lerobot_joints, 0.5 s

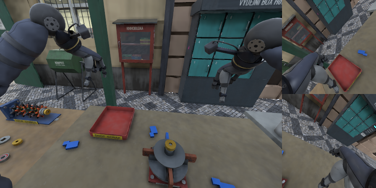R joints 103 30 -67 88 -111 99 -128, 597 -125 1140, 0 0 -100, 100 0 0, 96, tips 15 -12 123, 21 106 124, 4 106 125, -13 107 122, -28 104 102. L joints 119 68 -75 101 91 -96 27, 484 356 1178, 0 0 -100, -100 10 0, 60, tips 15 6 124, 15 -94 126, 6 -44 74, -10 -40 66, -22 -39 60. Torso joints 604. Base. Camera 136 31 1343, 82 30 -48, 34 -94 0
{"right_j1.pos": 103.2, "right_j2.pos": 29.6, "right_j3.pos": -67.1, "right_j4.pos": 87.8, "right_j5.pos": -111.2, "right_j6.pos": 99.1, "right_j7.pos": -127.7, "right_grip.pos": 100, "right_thumb_x.pos": 14.9, "right_thumb_y.pos": -12.0, "right_thumb_z.pos": 123.1, "right_index_x.pos": 21.1, "right_index_y.pos": 105.6, "right_index_z.pos": 124.2, "right_middle_x.pos": 3.9, "right_middle_y.pos": 106.3, "right_middle_z.pos": 125.3, "right_ring_x.pos": -12.6, "right_ring_y.pos": 106.7, "right_ring_z.pos": 121.6, "right_little_x.pos": -28.2, "right_little_y.pos": 104.4, "right_little_z.pos": 102.2, "left_j1.pos": 118.9, "left_j2.pos": 68.5, "left_j3.pos": -75.0, "left_j4.pos": 100.5, "left_j5.pos": 91.4, "left_j6.pos": -96.2, "left_j7.pos": 27.4, "left_grip.pos": 62, "left_thumb_x.pos": 15.1, "left_thumb_y.pos": 5.7, "left_thumb_z.pos": 123.8, "left_index_x.pos": 15.4, "left_index_y.pos": -93.7, "left_index_z.pos": 125.8, "left_middle_x.pos": 5.9, "left_middle_y.pos": -43.9, "left_middle_z.pos": 74.4, "left_ring_x.pos": -10.0, "left_ring_y.pos": -39.8, "left_ring_z.pos": 66.0, "left_little_x.pos": -21.6, "left_little_y.pos": -38.6, "left_little_z.pos": 59.8, "t1.pos": 604.1, "forward.pos": 0.0, "left.pos": 0.0, "turn_left.pos": 0.0}

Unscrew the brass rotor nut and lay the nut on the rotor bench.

{"right_j1.pos": 103.2, "right_j2.pos": 29.7, "right_j3.pos": -67.1, "right_j4.pos": 87.8, "right_j5.pos": -111.2, "right_j6.pos": 99.1, "right_j7.pos": -127.7, "right_grip.pos": 100, "right_thumb_x.pos": 14.9, "right_thumb_y.pos": -12.0, "right_thumb_z.pos": 123.1, "right_index_x.pos": 21.1, "right_index_y.pos": 105.6, "right_index_z.pos": 124.3, "right_middle_x.pos": 3.9, "right_middle_y.pos": 106.3, "right_middle_z.pos": 125.3, "right_ring_x.pos": -12.6, "right_ring_y.pos": 106.7, "right_ring_z.pos": 121.6, "right_little_x.pos": -28.2, "right_little_y.pos": 104.3, "right_little_z.pos": 102.2, "left_j1.pos": 108.7, "left_j2.pos": 66.0, "left_j3.pos": -72.6, "left_j4.pos": 104.9, "left_j5.pos": 110.1, "left_j6.pos": -83.7, "left_j7.pos": -2.0, "left_grip.pos": 41, "left_thumb_x.pos": 15.3, "left_thumb_y.pos": -11.5, "left_thumb_z.pos": 124.2, "left_index_x.pos": 15.4, "left_index_y.pos": -81.8, "left_index_z.pos": 125.7, "left_middle_x.pos": 6.0, "left_middle_y.pos": -44.0, "left_middle_z.pos": 74.4, "left_ring_x.pos": -10.1, "left_ring_y.pos": -39.8, "left_ring_z.pos": 65.6, "left_little_x.pos": -21.5, "left_little_y.pos": -39.1, "left_little_z.pos": 60.4, "t1.pos": 604.4, "forward.pos": -0.2, "left.pos": 0.0, "turn_left.pos": 0.0}
